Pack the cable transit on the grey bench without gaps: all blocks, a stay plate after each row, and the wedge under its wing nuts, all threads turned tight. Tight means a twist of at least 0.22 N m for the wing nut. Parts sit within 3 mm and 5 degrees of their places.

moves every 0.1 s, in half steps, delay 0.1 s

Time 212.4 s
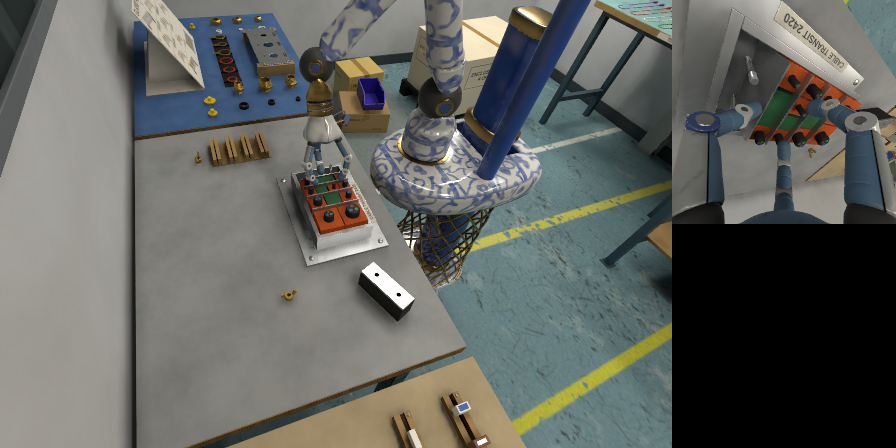C549 R506650421513593466532463413059t500463646i533519646m467519646e555540466

R497478510503500499500
R496476511516500504500
R494476515528500511500
R496478516533500514500
R496480516533500514500
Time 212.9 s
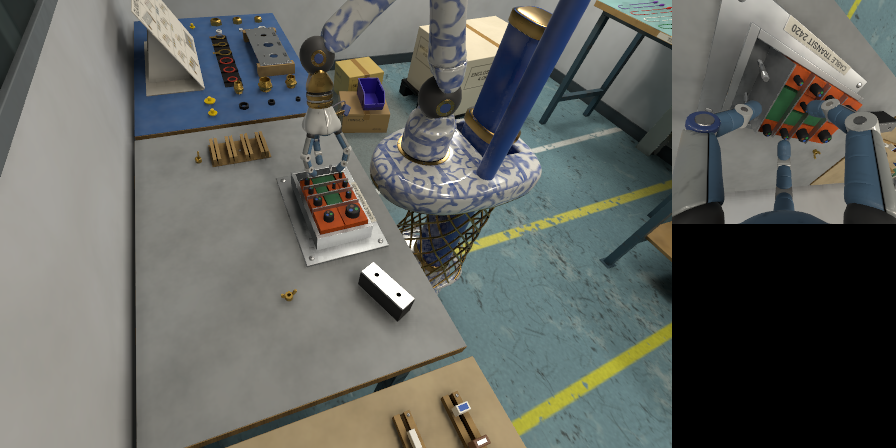C549 R504645425510597476533474409059t500463646i533519646m467519646e560539466

R495482513530500512500
R496484511525500509500
R498490508515500506500
hold
hold
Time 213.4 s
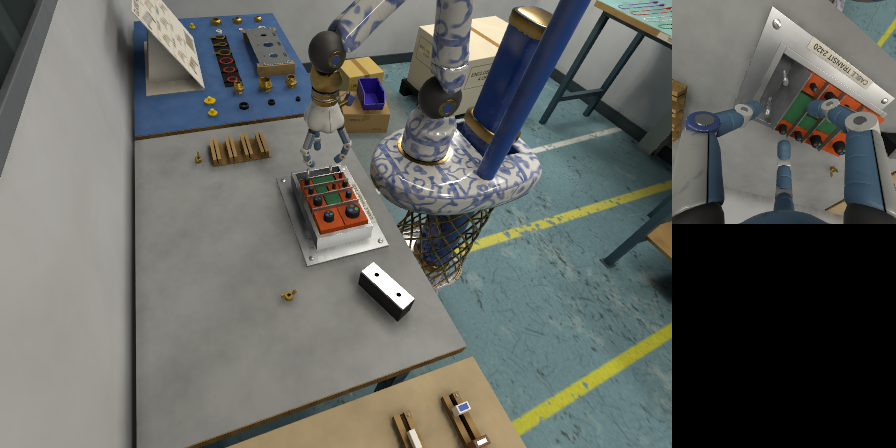C549 R503640429500600499534499406059t500463646i533519646m467519646e564538465

Rt500499500m499500500
Rt500493500i505503500m494503500
Rt500488500i510506500m490506500
Rt500483500i515508500m486508500
Rt500482500i516509500m484509500
Rt500483500i517510500m483510500
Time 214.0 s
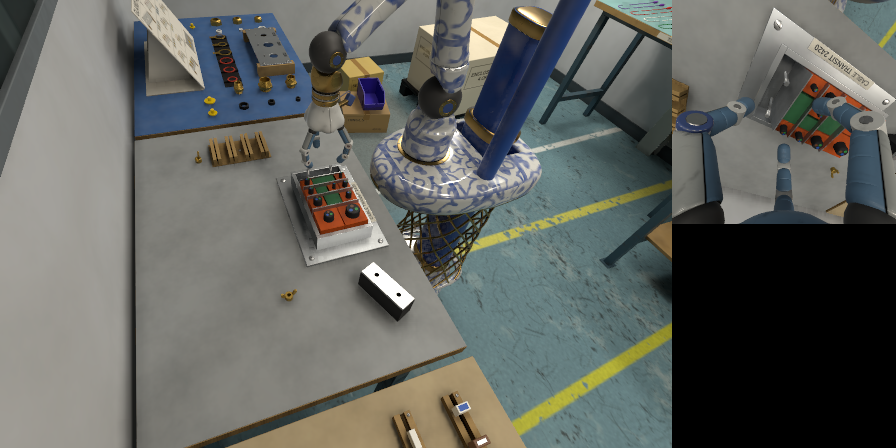C549 R503640429500600500534500406074t500455646i538522646m461522646e564538465

Rt500482500i517510500m483510500
Rt500482500i513508500m487508500
Rt500485501i515509500m485509500
hold
R501500494495500497500
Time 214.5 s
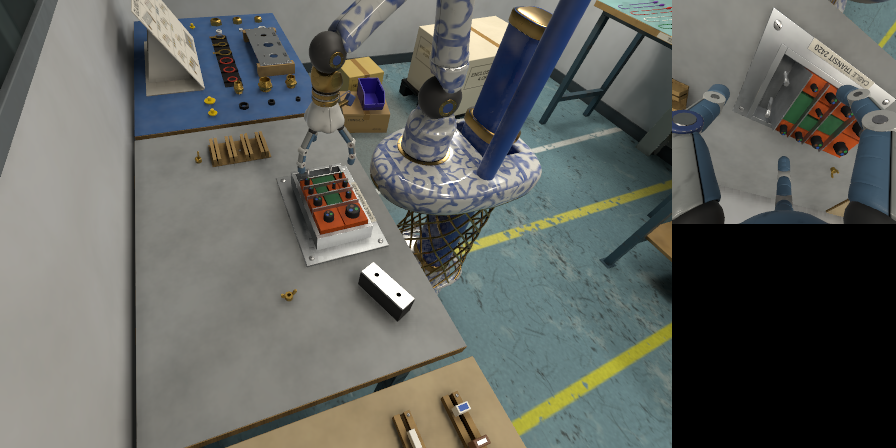C549 R503640429500600500534500406129t500426647i562536647m438536647e564538465

R506500481483500493500t500496500
R510502469474500490500t500496499
R513502464468500487500t500498499
R512500461467500486500
R510500462466500488500
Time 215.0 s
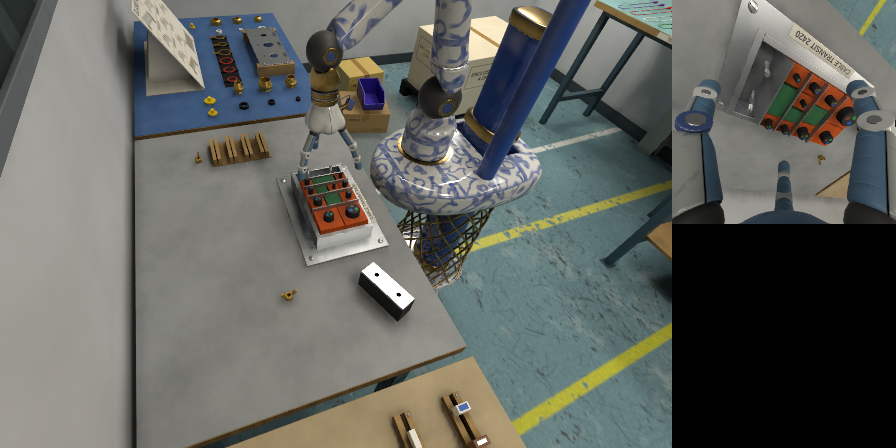C549 R505641423507598483533482407142t500417647i571541647m429541647e563538465

R508508468471500491500
R507528483482500495500
R504546493493500496500
R501560498496500498500
R500562500
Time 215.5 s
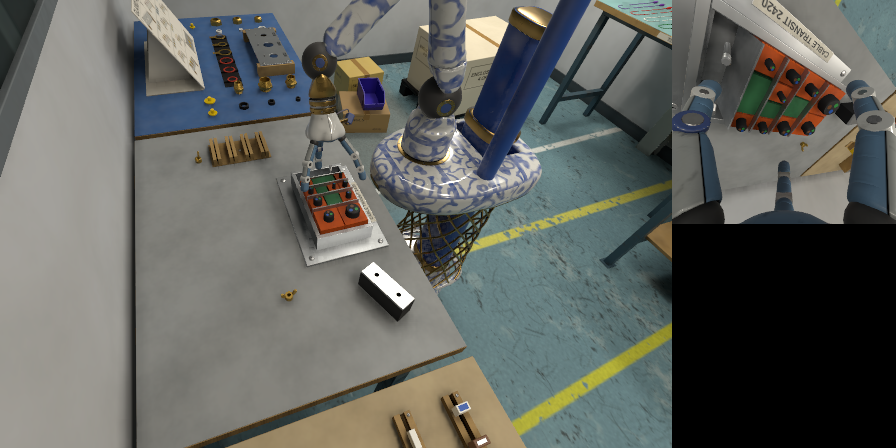C549 R507645415514592464532462413142t500418646i571541647m429541647e557540466

R501550503
R502532501
R502516496
R502506492
R504502493
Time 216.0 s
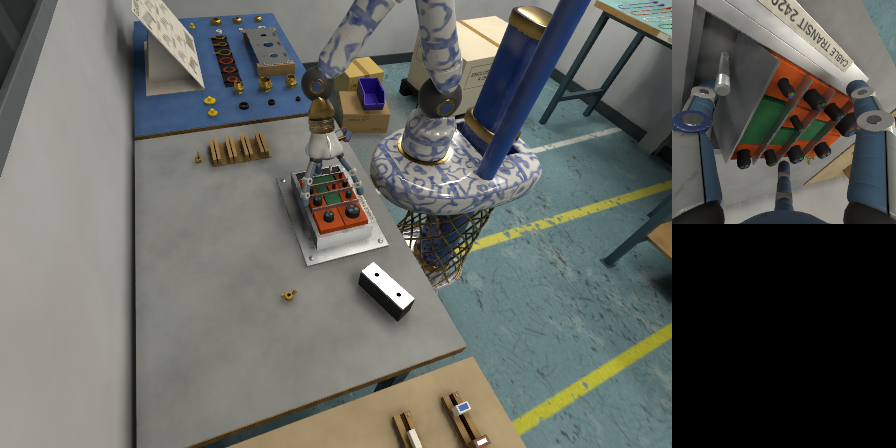C549 R508657415514592463531460414142t500418646i571541647m429541647e549542465

R503500495
R503498495
hold
hold
hold
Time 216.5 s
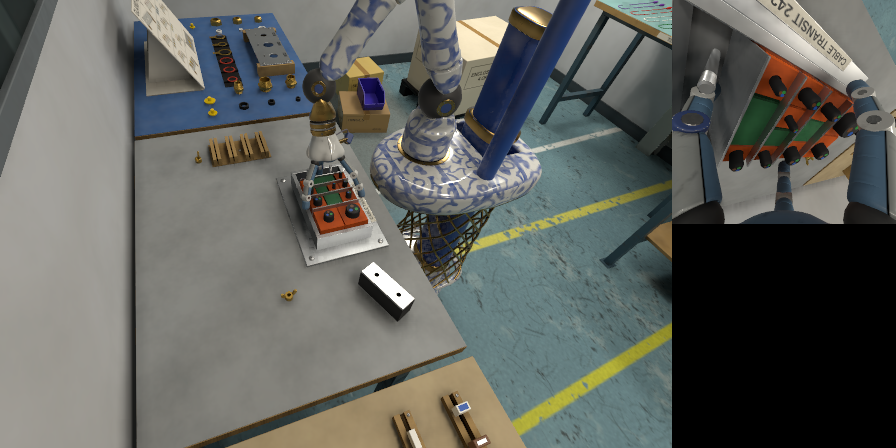C549 R508658413514592463531460414142t500417646i571541647m429541647e549542464

hold
R500498496
R501498494
R501498494
R503498495
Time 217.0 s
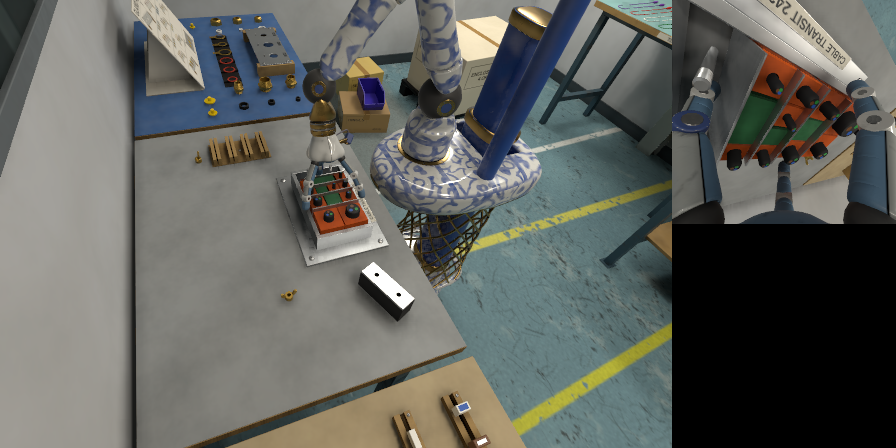C549 R508657413514592463531460414142t500417646i571541647m429541647e549542464

Rt500501501
R502500496
hold
Rt500502500
hold
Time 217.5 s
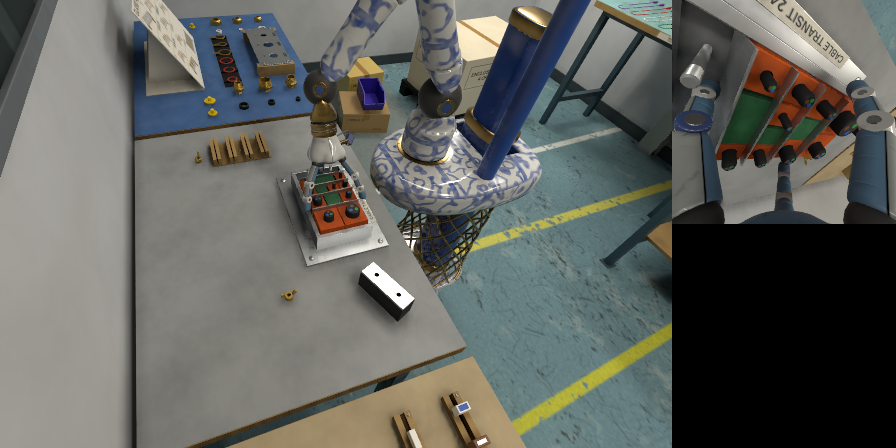C549 R509657412514592463531460414142t500417647i571541647m429541647e549542464

hold
hold
hold
R501498498
hold
hold
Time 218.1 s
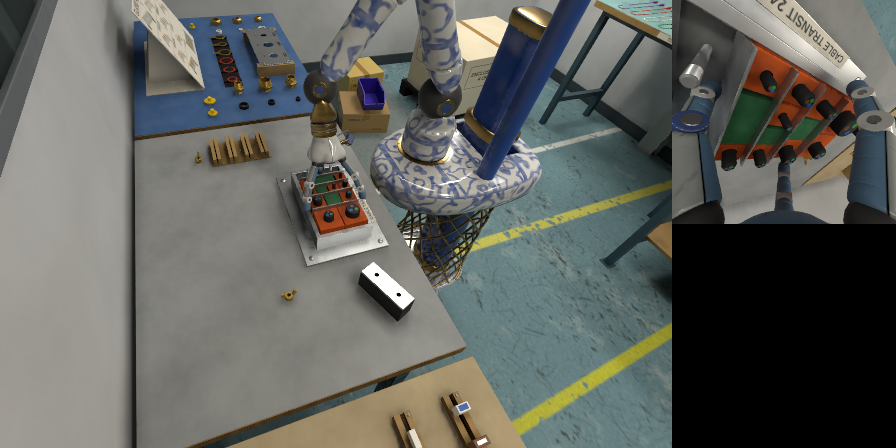C549 R509657412514592463531460414142t500418646i571541647m429541647e549542464

R499500502
R498500504t500500501
R496498507
R497494510t500499500
R498482508
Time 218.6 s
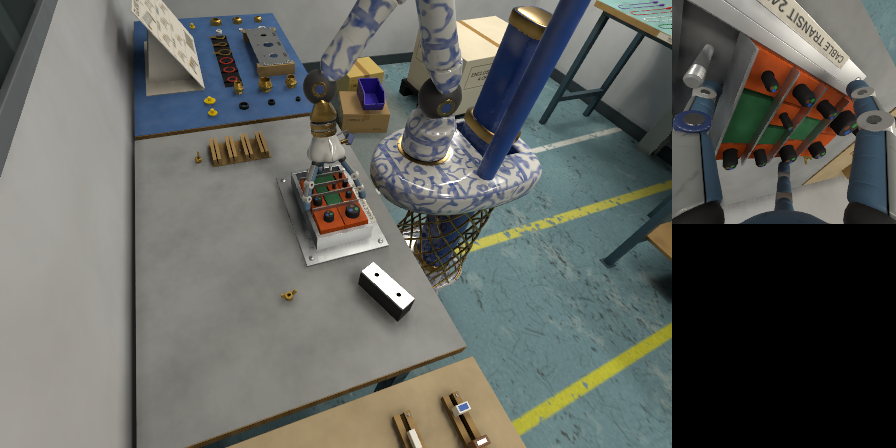C549 R509657412514592463531460414142t500418647i571541647m429541647e549542464

R498466504
R499452502
R500444500
R501440498
R500442500502500501500t500503500i498498500m503498500
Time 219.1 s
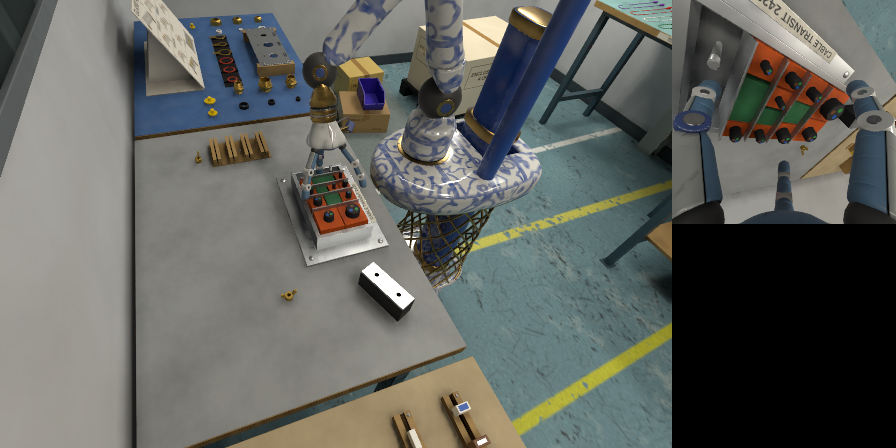C549 R508647413514592463531461414142t500418647i571541647m429541647e556540465

R495462513511500504500t500509500i493496500m507496500
R490488526521500507500t500512500i490494500m510494500
R487502532526500507500t500511500i491495500m509495500
R488502534526500510500t500508500i491495500m509495500
R488502534528500511500t500506500i491495500m509495500
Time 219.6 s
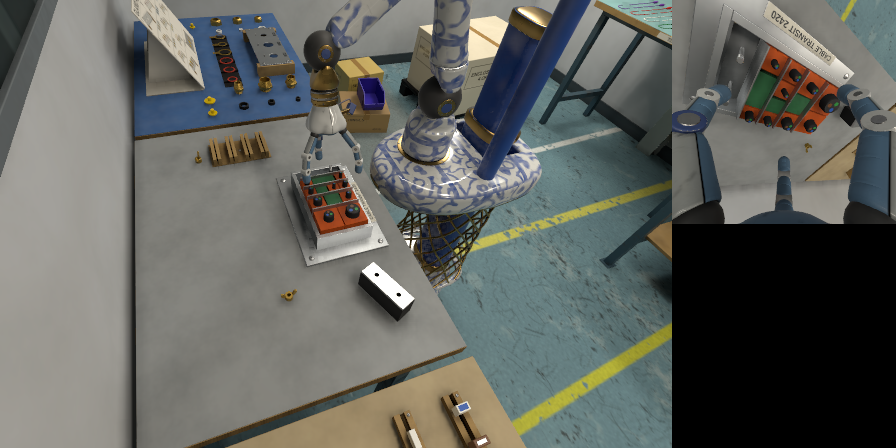C549 R507640417511596473532471410129t500428647i563536647m437536647e562538465

R489502533528500511500t500505500i491495500m509495500
R489502528525500509500t500505500i491495500m509495500
R492502523521500507500t500506500i491495500m509495500
R496502516t500507500i491495500m509495500
Rt500508500i491495500m509494500
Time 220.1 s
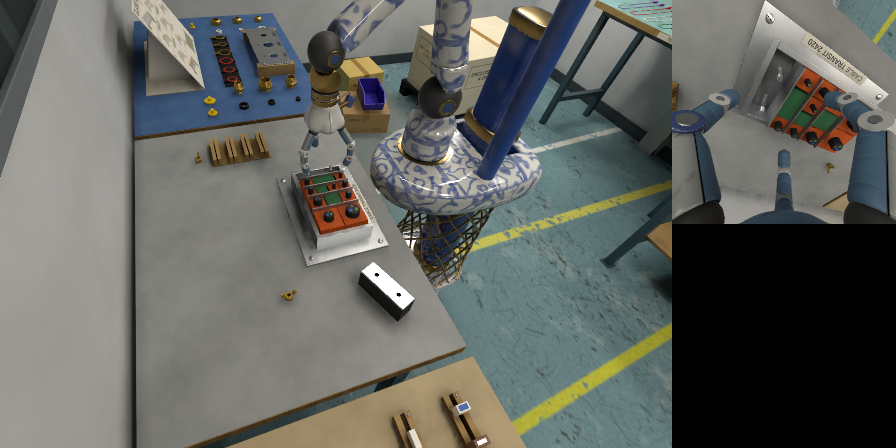C549 R503640427501600498534498406100t500438647i549528647m451528647e563538465

Rt500508500i496498500m503498500
Rt500508500i496498500m504498500
Rt500508500
Rt500498499i496498499m504498499
R502500492500502500500t500503499i491495498m509495498
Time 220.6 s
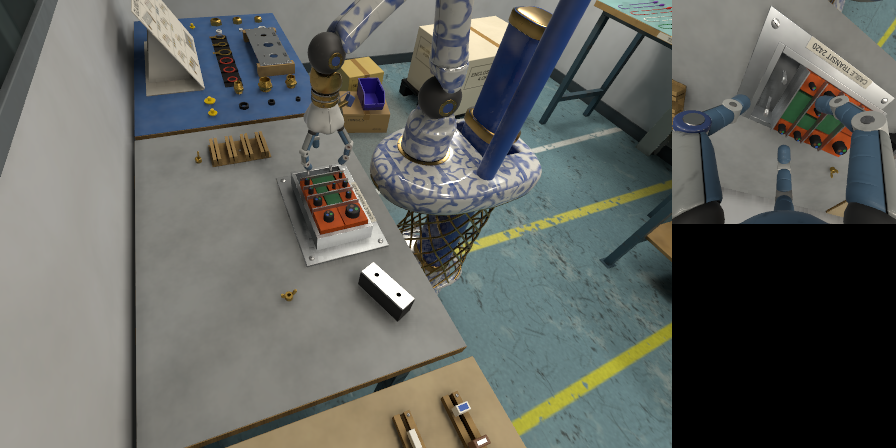C549 R503641428501600500534499406080t500450647i541524647m459524647e563538464

R511500472500510500500t500501500i499499500m501499500
R523500449500520500500t500505500
R533502427500530500500
R537502411500536500500t500503500i502501500m498501500
R540502406500538500500
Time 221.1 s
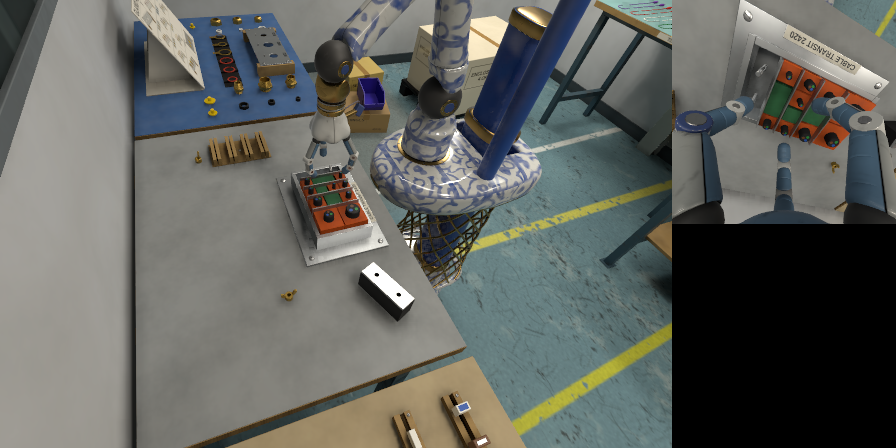C549 R507641418500600500521500402074t500453646i538522647m462522647e562539462

R541504409498538499500t500501500
R541504409498538499500
R539504408498538499500
R539506408498538499500
R541506409498538499500
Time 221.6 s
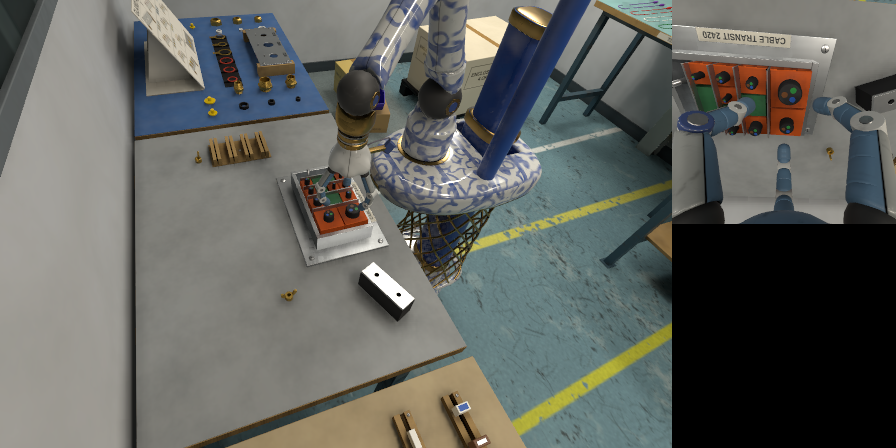C549 R518642394500600501486501401074t500455647i539522647m461522647e557541453

R541506409500538500500
R541508409500538500500
R538510409497538501500
R538510409497538501500
R540512410498538499500
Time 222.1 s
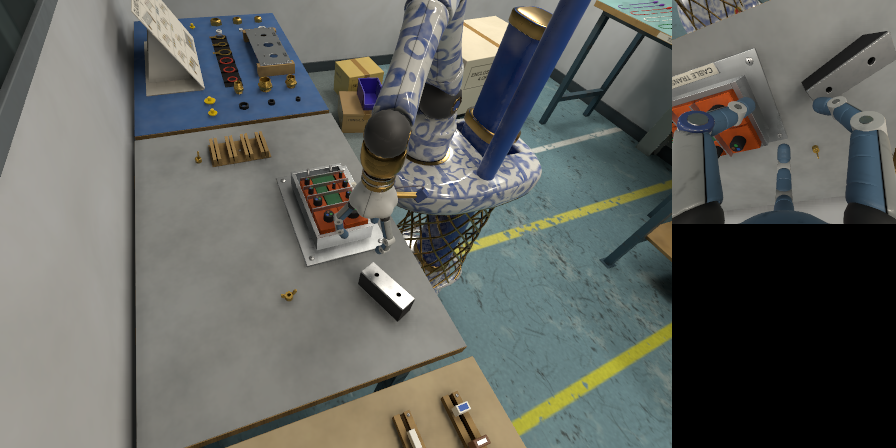C549 R528643371500600501456501410074t500455647i539522647m461522647e553548438

R538518414498536499500
R532524426497532501500
R524528445497524501500
R511526472497514501500
R502522492
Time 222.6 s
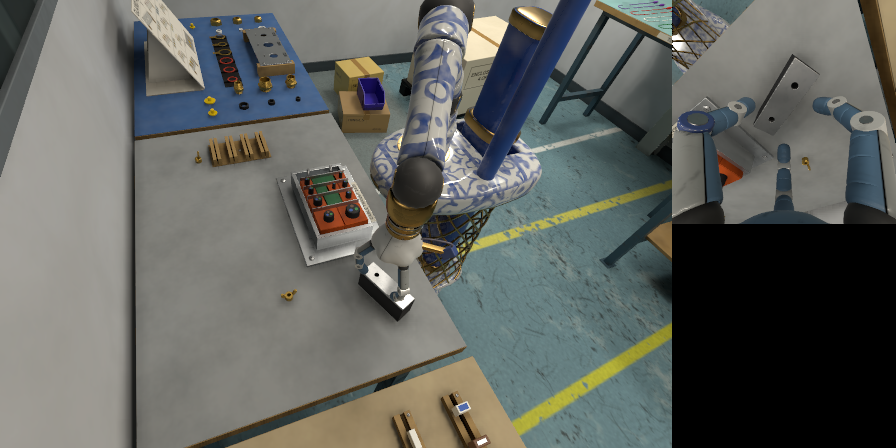C549 R538649348500600501428500430074t500455647i539523647m461522647e553557422

R500512500
R499506502500500500500
R499502502
hold
hold
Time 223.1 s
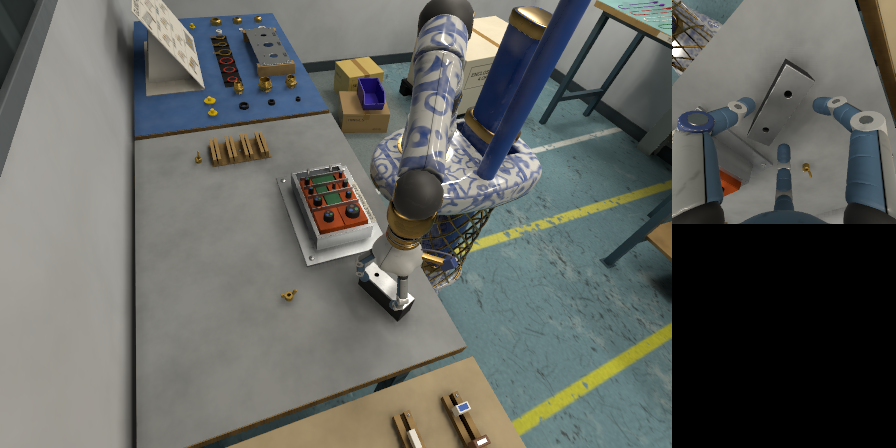C549 R538652347500600500427500432074t500455647i539523647m461522647e553559420

R497516505
R493534508t500503500i498499500m502499500
R495536504t500508500i493496500m507496500
R499530502t500512500i490494500m510494500
Rt500512500i490494500m510494500
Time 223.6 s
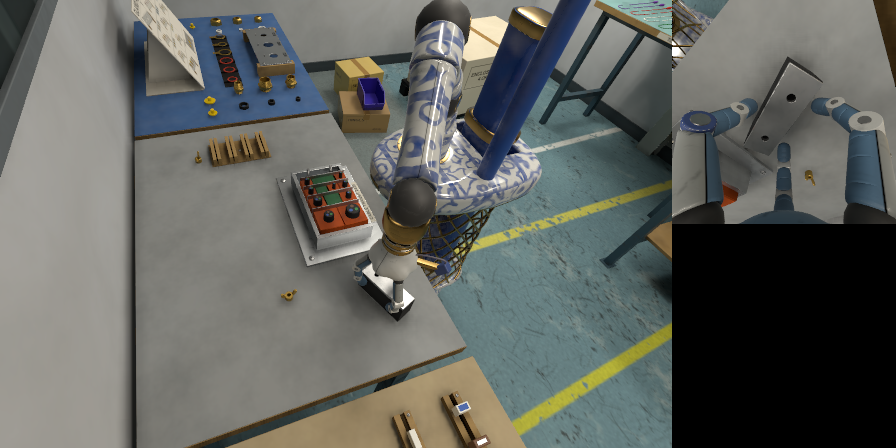C549 R538658348500600500427500432066t500460647i536521647m464521647e552560419

R500504500t500512500i489494500m511494500
R498500499t500503499i496498499m504498499
Rt500512496i487492495m513492495
Rt500520491i480486489m520486489
Rt500523491i479485489m521485489
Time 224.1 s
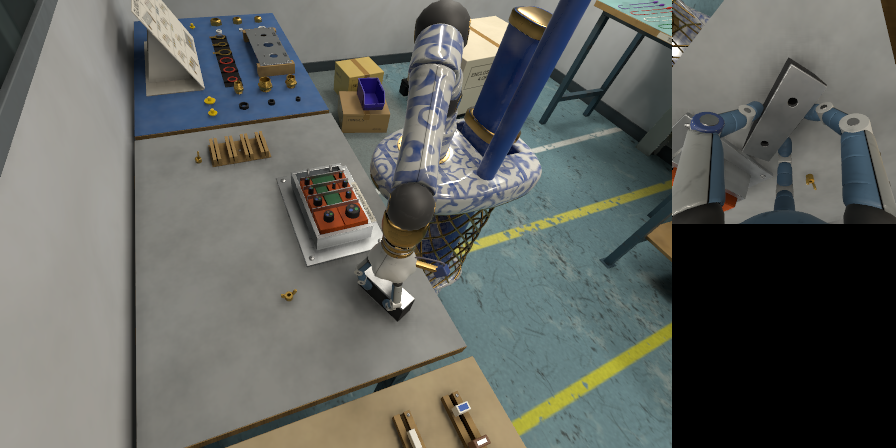C549 R538660348500600500427500432049t500465647i526517646m474517646e552561418

Rt500527489i483484490m517484490
Rt500527490i490484494m510484494
Rt500525490i492483494m508483494
Ri493482494m507482494
hold
Rt500526490i494481494m506481494
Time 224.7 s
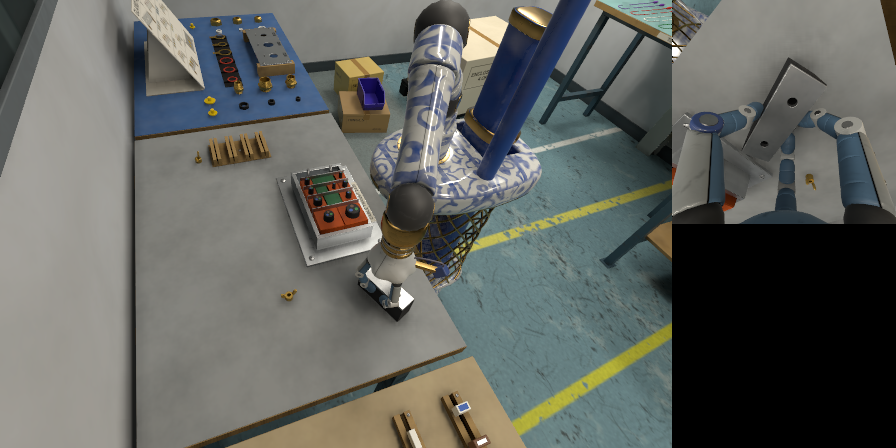C549 R537660348500600500427500432036t500466646i516515643m484515643e551561418

R501496503
R502480501i496481494m504481494
R502458501
R500428500500496500500i497481494m503481494
R496406507500490500500
R488398526500478500500i498481495m502481495
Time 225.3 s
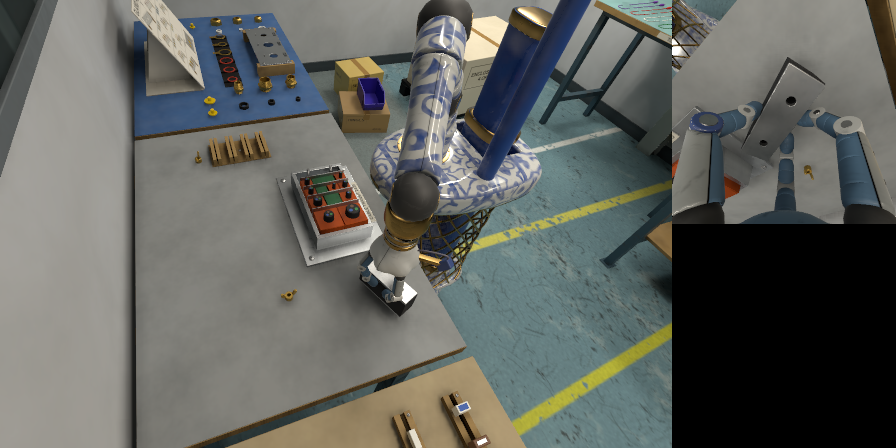C549 R537652348500600500427500431036t500465647i517514643m483514643e553558421

R479408550501468498500
R468436574501462498500t500528489i499481495m501481495
R461464592501460498500
R456484601503462499500
R454494605503462499500
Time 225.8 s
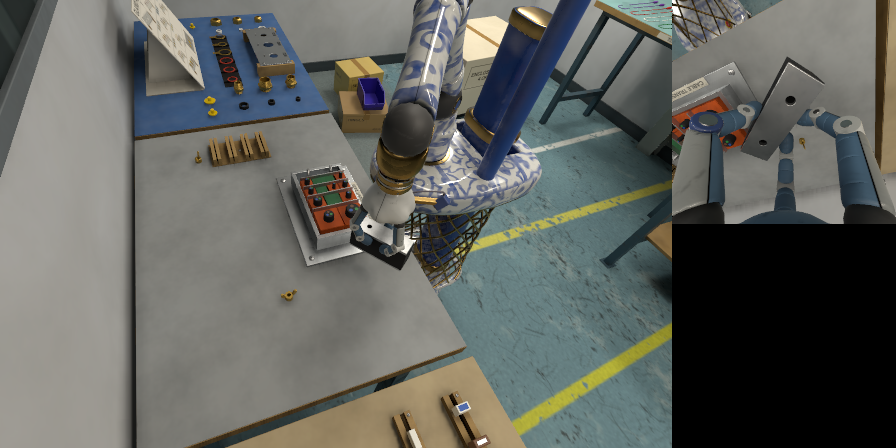C549 R532634360500600500447500415036t500464647i517513644m483513644e554548437

R454496605503460499500
R456496606503460499500
R457496604503462499500
R454496605503462499500
R454496605503462499500
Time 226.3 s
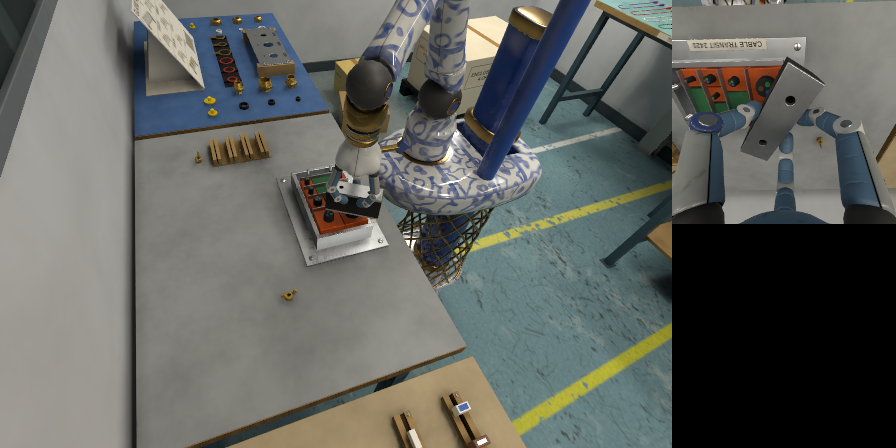C549 R519633390501600500484501401036t500464647i517513644m483513644e559541454

R455496603501462498500
R455496603503462499500
R457498604503462499500
R461500595503464499500
R465504581502470501500
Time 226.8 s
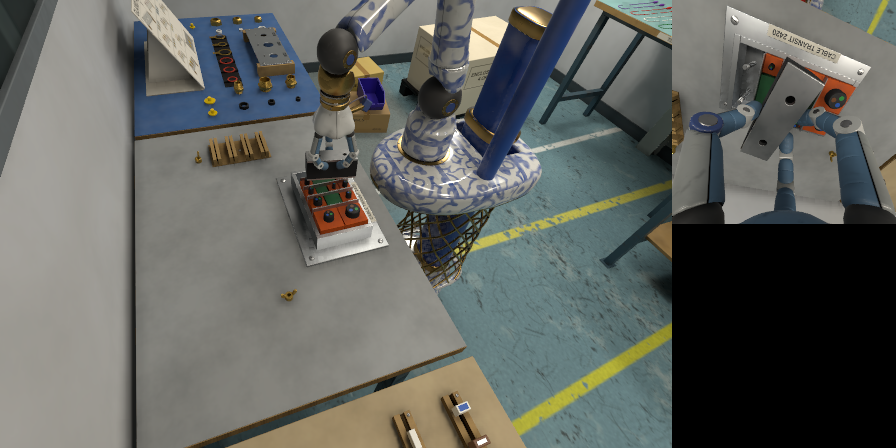C549 R507633418502600501519501402036t500464647i517513644m483513644e564538463

R478510549502480501500
R490512522t500529488m500481496
R499510506
R499506502
hold
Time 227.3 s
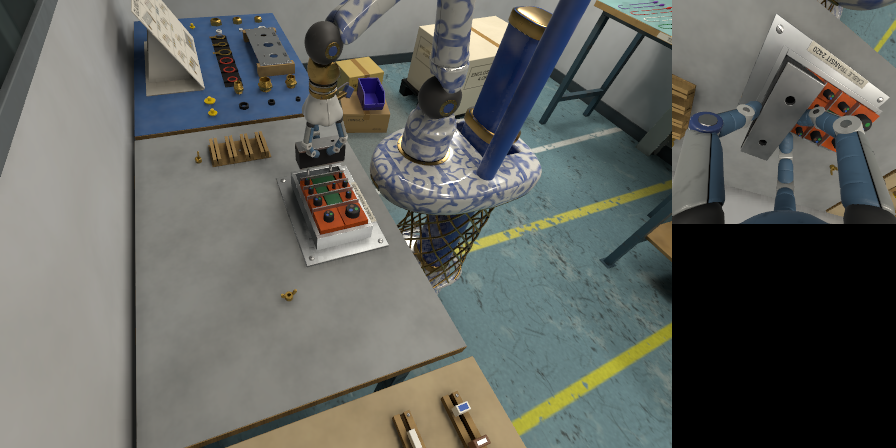C549 R502636429502600501534501406036t500464647i517513644m483513644e564538465

hold
hold
R501498498501500503500
R502502496500500504500i500482496
R501508498498500504500
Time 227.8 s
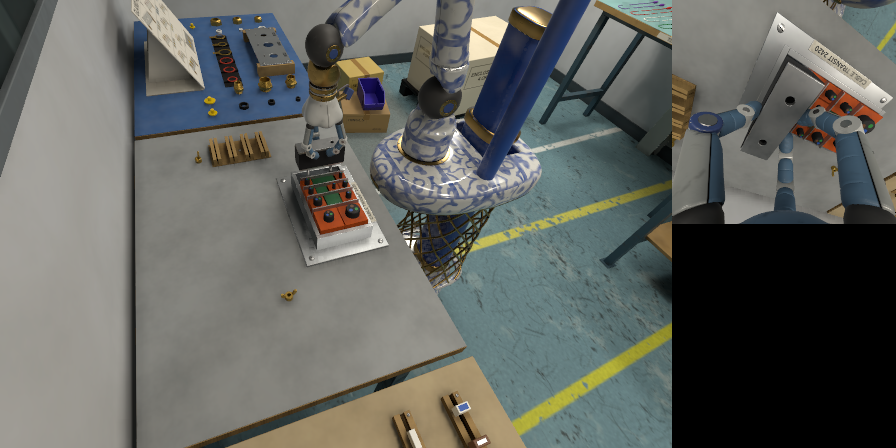C549 R502637429501600502534501406036t500464647i517513644m483513644e564538465

R502512501
R500512500
R500512500
R500514500
R502514501
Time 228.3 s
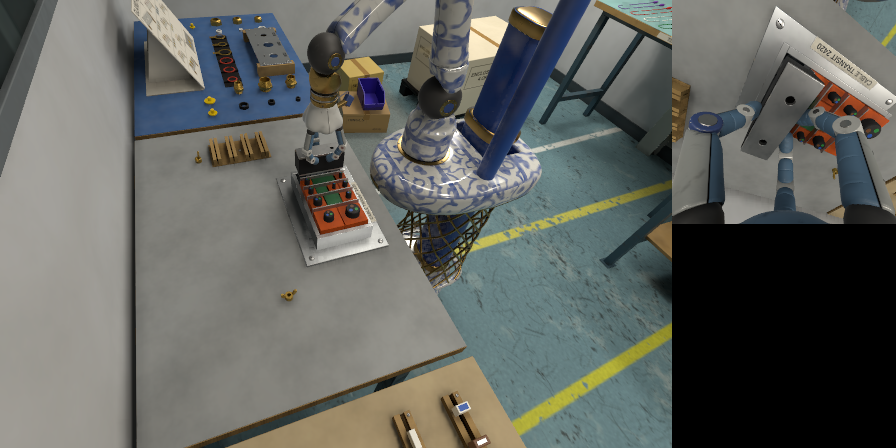C549 R502641429500600501534501406036t500464647i517513644m483513644e563538464

hold
hold
hold
hold
R500506500
R500514500
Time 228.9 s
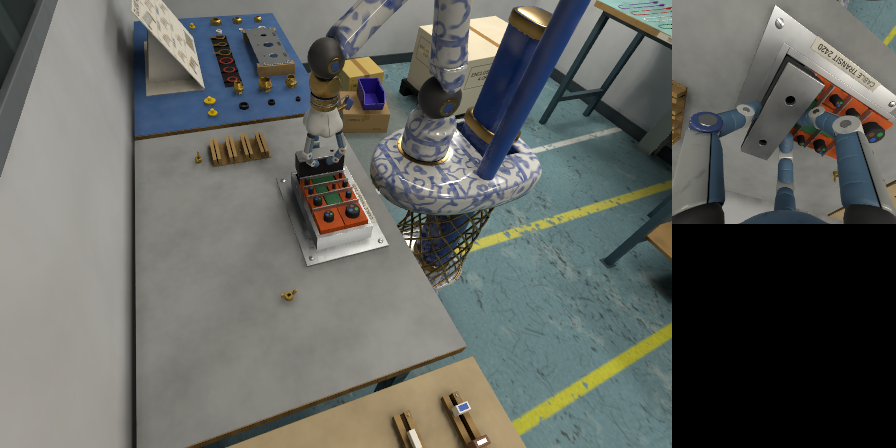C549 R502643429500600501534501406036t500464647i517513644m483513644e562539464

R499520502
R501520503
R502514501
R500504500
R500500500
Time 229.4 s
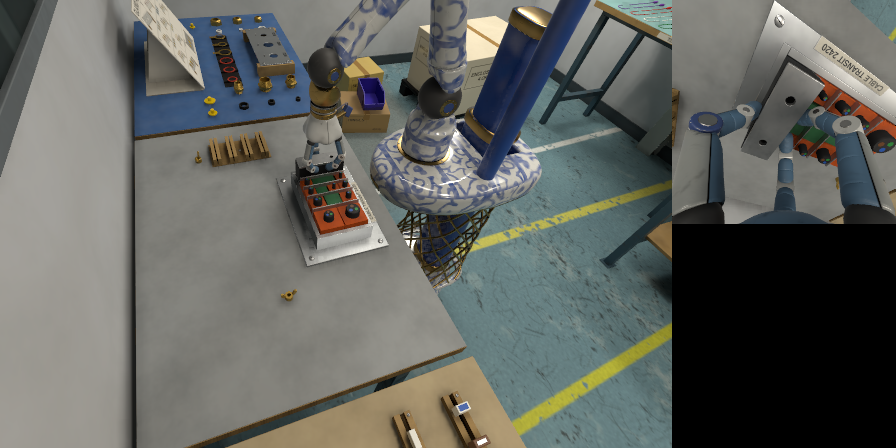C549 R502648429500600501534501406036t500464647i517513644m483513644e559539463

hold
hold
R500498500t500523492i497489497m503489497
Rt500508498i499496499m501496499
R501496498t500499500i501500500m499500500
Rt500498500i502500500m498500500
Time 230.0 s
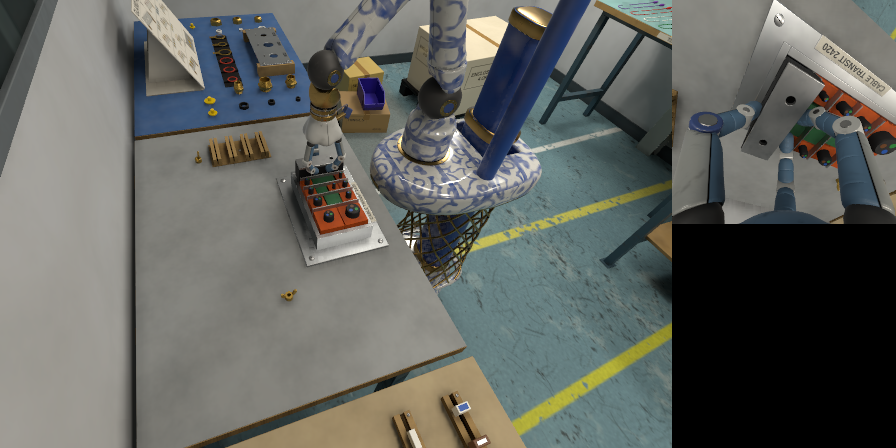C549 R502649429500600501534501406037t500464647i517513644m483513644e558539463

R502494501t500499500
R502494501t500497500i506503501m494502501
R500488500t500492500i514507502m485507502
R500482500t500494500i515506502m485506502
R500476500t500498499m488505501
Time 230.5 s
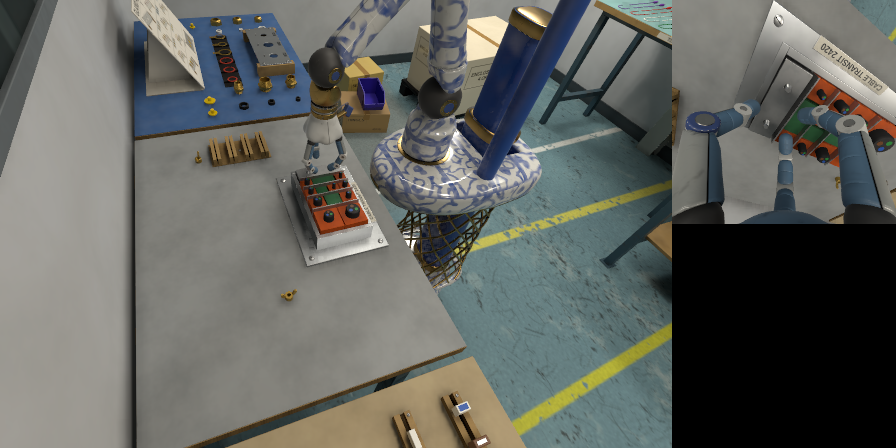C549 R502647429499600501534501406048t500460647i523516645m477515645e560539463

R500476500t500502499i507502500
R500484500i503501500m497501500
Rt500502500i502501500
hold
hold
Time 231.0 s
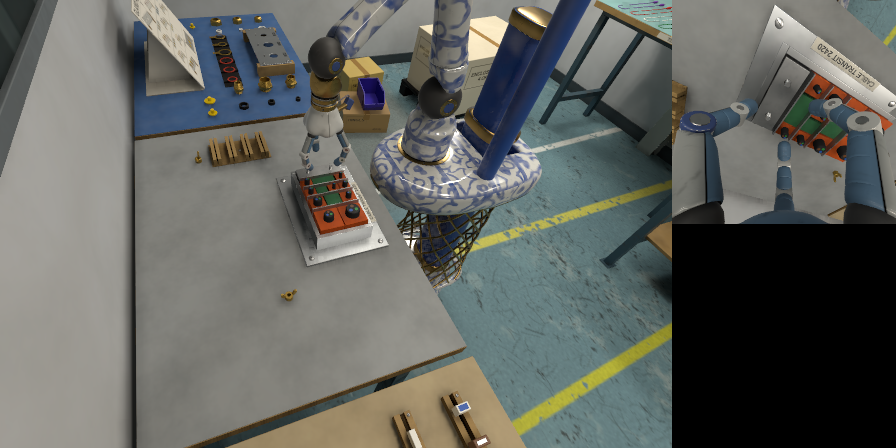C549 R502643429499600501534501406065t500459646i535520646m465520646e562539464

R497500480
R494500458500498500500t500502500i498499500m502499500
R487502431t500508500i493496500m507496500
R485500412500496500500t500512500i490494500m510494500
R484500400t500511500i491494500m509495500
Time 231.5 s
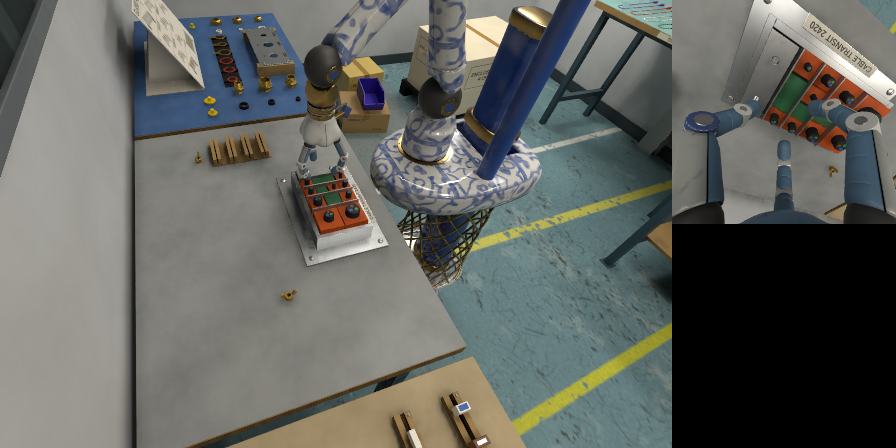C549 R500643418500600501535501406057t500464646i532519646m469518646e557540461

R484500396497496501500t500505498i493496498m507496498
R483502395497496501500t500501500i499500500m501499500
R483502395t500502499i497498499m503498499
R483502395498496499500t500511497i489493496m512493496
R484500396t500499501i501500501m499500501
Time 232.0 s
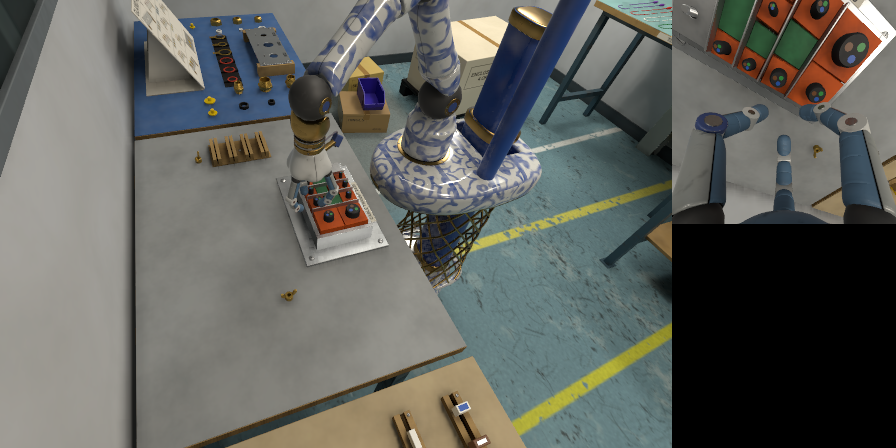C549 R496643390500600501538501407039t500472646i524514646m476514646e544547448

R483500395499496502500t500506499i492495498m508495498
R483502395499496502500t500495503i505503503m494503503
R483506395497496501500t500498501
R483512397
R485534407497496501500
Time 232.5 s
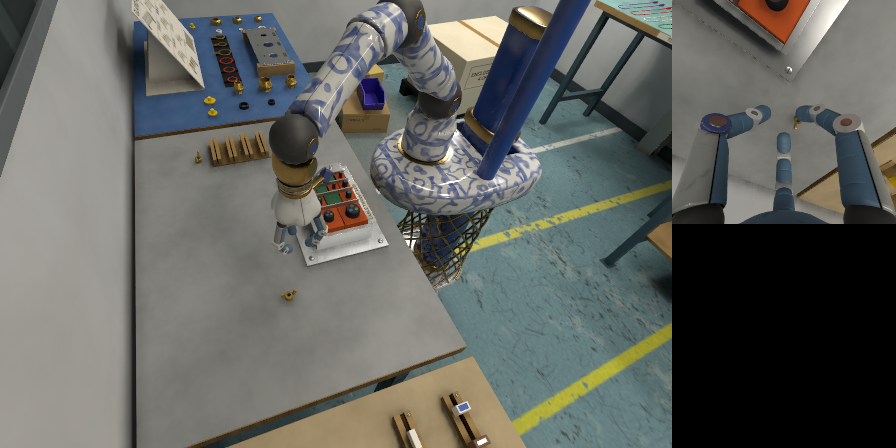C549 R492643365500600501541501409034t500474646i521512646m479512646e534562430

R488558423m499501500
R491570450499496502500
R496568475
R497548494
R498530499
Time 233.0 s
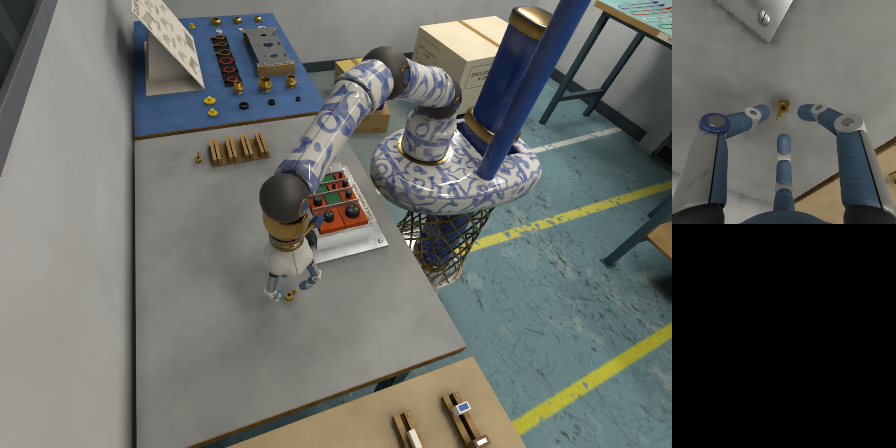C549 R489659347500600501543501410038t500473646i523513647m476514647e529580416

R500516500
R500508500
hold
hold
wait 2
R496516498498502499500
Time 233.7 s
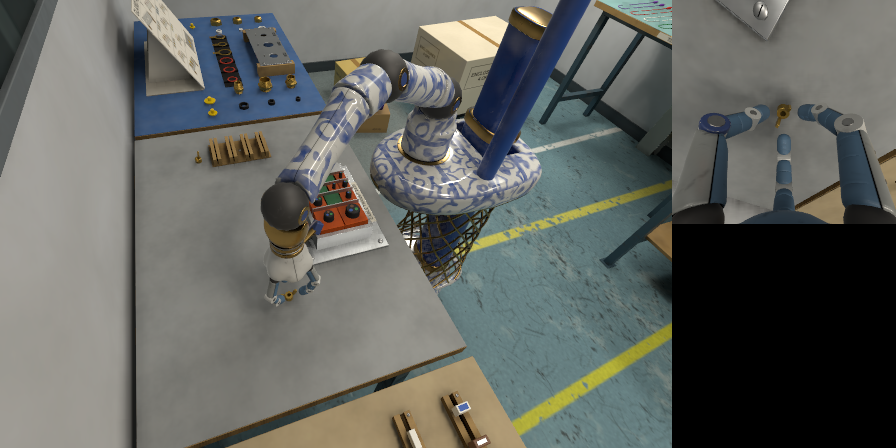C549 R489662347500600500543501410038t500473646i523513647m476514647e529581415

R494532494498504499500t500503500i497499500m502499500
R496534495500504500500t500505500i495498500m504498500
R499526497
R500514500t500505500i496497500m504497500
Rt500505500i496497500m504497500
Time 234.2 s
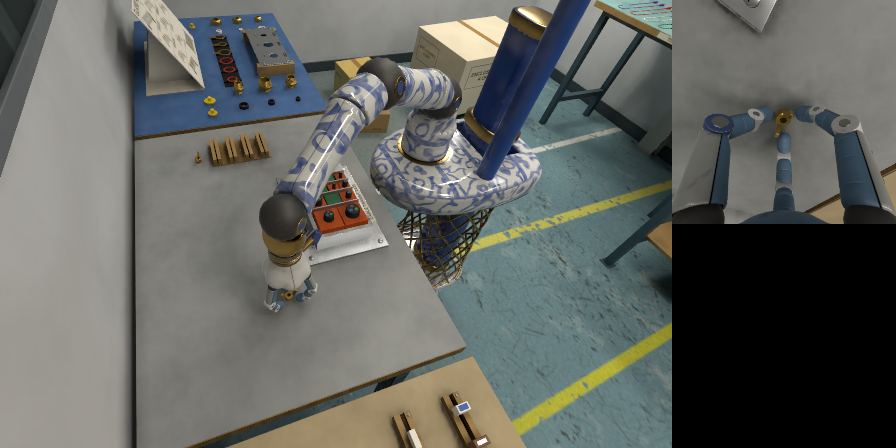C549 R488668346500600500541500409031t500477646i520512647m479512647e527585414

R499502502t500505500i496497500m504497500
Rt500505500i495497500m505498500
Rt500505500i495497500m505498500
Rt500505500i495497500m505498500
Rt500503500i495497500m505497500
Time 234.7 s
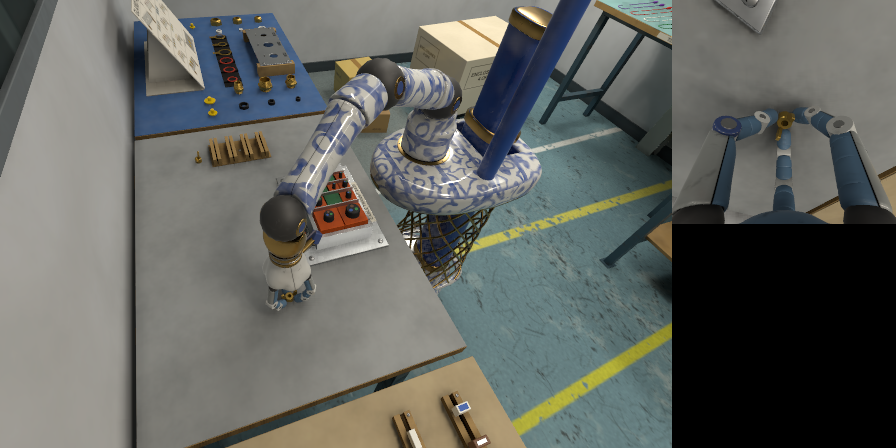C549 R488669346500600500541500409019t500484647i516509647m485509647e527585414

Rt500502499i496497498m503498498
Rt500506497i491494495m507495496
Rt500510495i487492492m511493493
R500500500t500511494m511493493
R500484500
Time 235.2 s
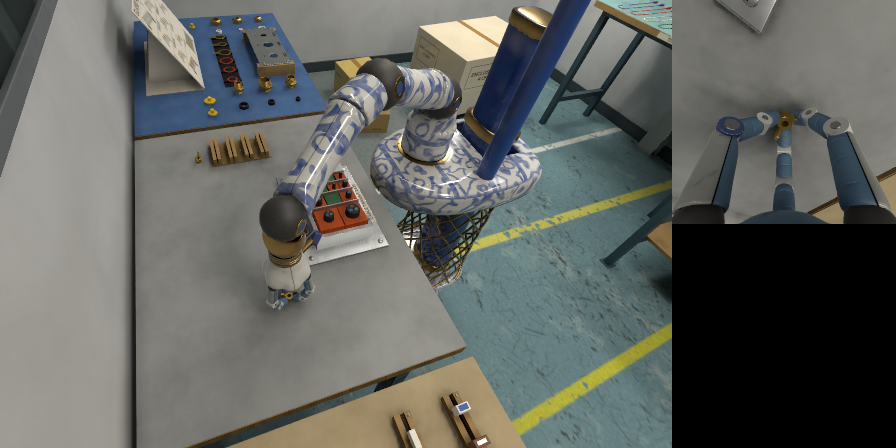C549 R488669346500600500541500409012t500486646i513508646m489507646e527585414

R500464500t500510495i489492493m510494494
R500440500500502500500i489491493
R501424503500508500500
R505414516500526500500
R507412533500544500500
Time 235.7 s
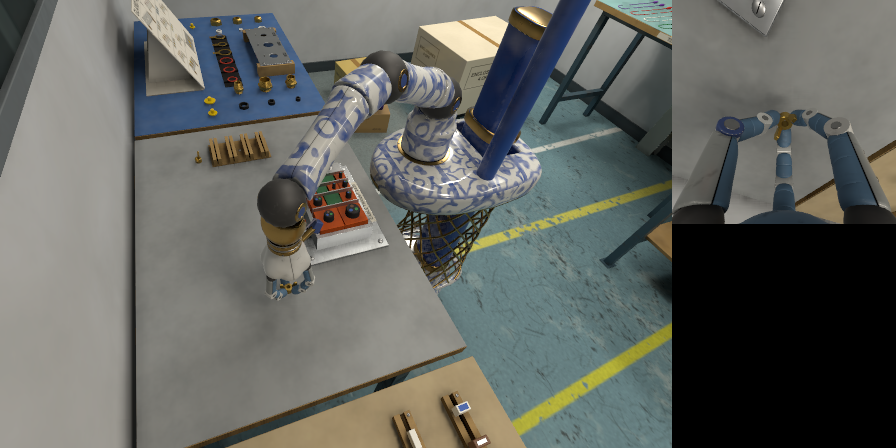C549 R488658347500600500539500408012t500486646i513509646m489506645e529581415

R515430561500554500500i489489493
R520454584500556500500
R523474599500556500500
R523490604501556498500m509495495
R523498604501556498500
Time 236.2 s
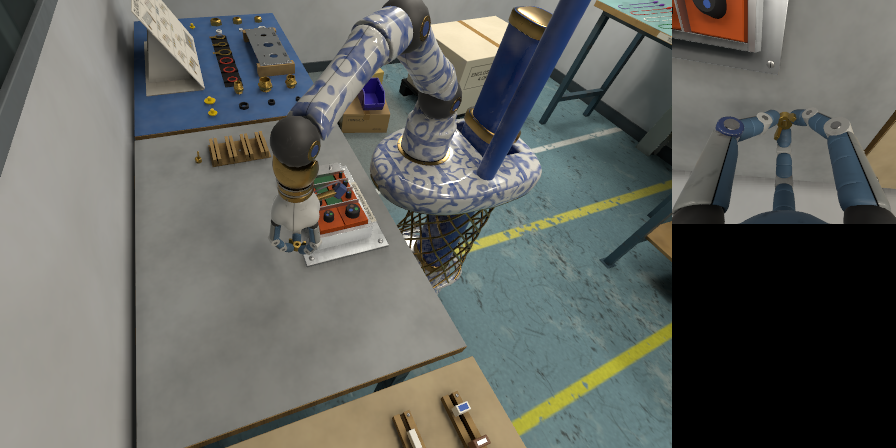C549 R492642361499600499498499400012t500486646i513509646m489506645e537560429

R523500604501556498500
R525498605503556499500
R526498603503554499500i489488493
R525498605501556498500
R525500605501556498500
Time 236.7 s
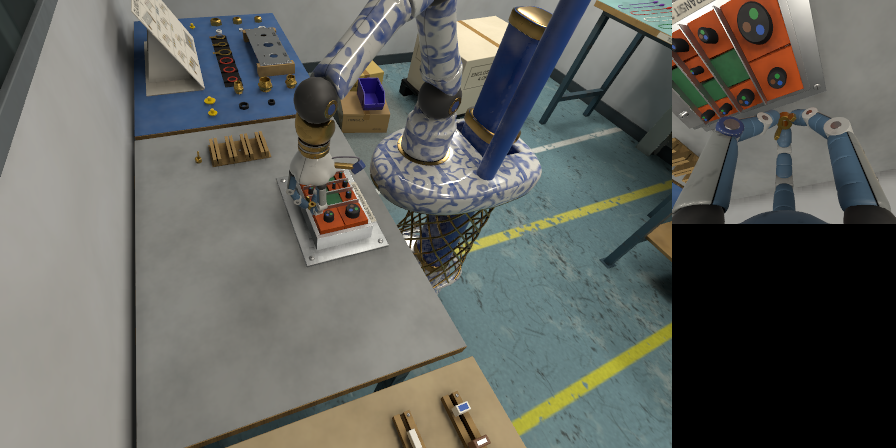C549 R499642392499600500445499417012t500486646i513508646m489507645e549546446

R523500604502556501500i489488492m507494496
R523498604502556501500
R525498605501556498500
R524500602501554498500
R520504588502548501500
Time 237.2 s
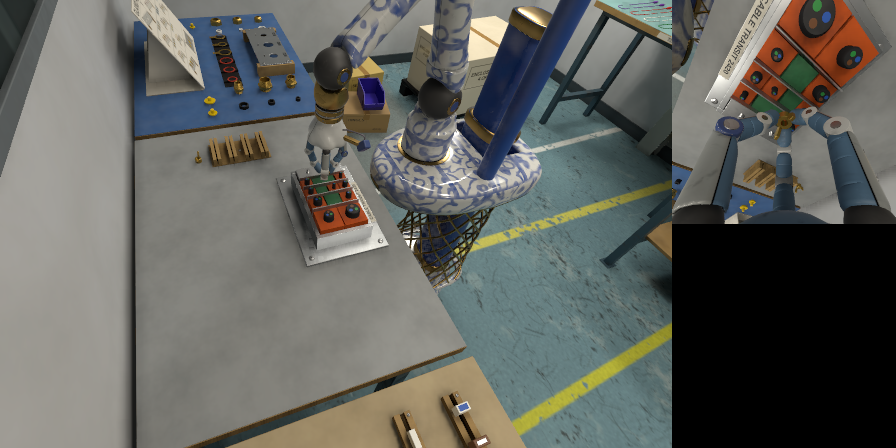C549 R505642419499600500410499456012t500486646i514508646m490506645e563539460

R517508569502538501500
R509512542501522498500
R502514517501508498500
R498512504503502499500
R500508500t500511494m506495496
